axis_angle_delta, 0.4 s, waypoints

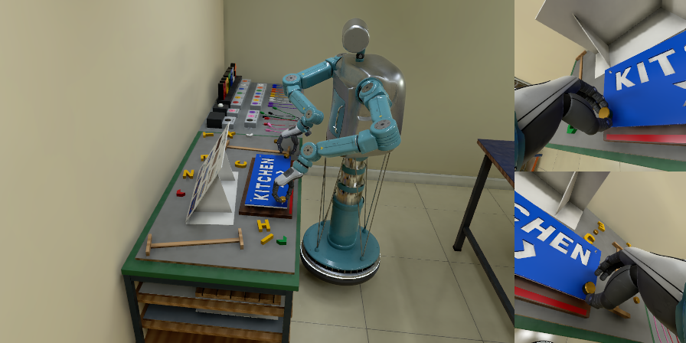R 375 83 921, 3 -2 -100, 90 -43 3, 41, tips 15 19 124, 24 74 125, 7 75 125. L 449 466 908, 0 0 -100, -95 -32 0, 19, tips 15 -28 124, 24 -63 125, 6 -63 125. Base. Camera 686 1811 1820, -8 -86 -50, -100 8 2

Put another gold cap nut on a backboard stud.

right position: 0.0 0.0 0.0; gripper: 4.1; thumb: 0.0 0.0 0.0; index: 0.0 0.0 0.0; middle: 0.0 0.0 0.0
left position: 0.1 0.0 -0.9; gripper: 0.4; thumb: 0.1 -1.4 -0.4; index: -0.1 0.7 -0.2; middle: 0.0 0.6 -0.2
base: 0.0 0.0 0.0
